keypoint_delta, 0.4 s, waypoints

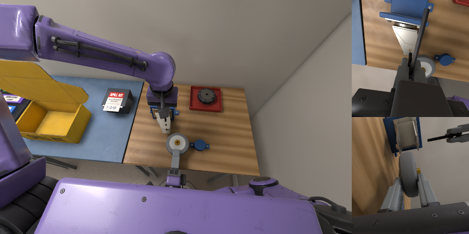R 3 593 162, 10 0 99, 0 -100 0, 31. L -43 467 287, -1 100 -1, 100 1 -9, 12. Base. Head 5 60. Camera 657, 0 87 49, 100 0 0

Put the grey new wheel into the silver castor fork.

R448494521497473501497533501 L500500500489500500512500498 B500500500 E500499
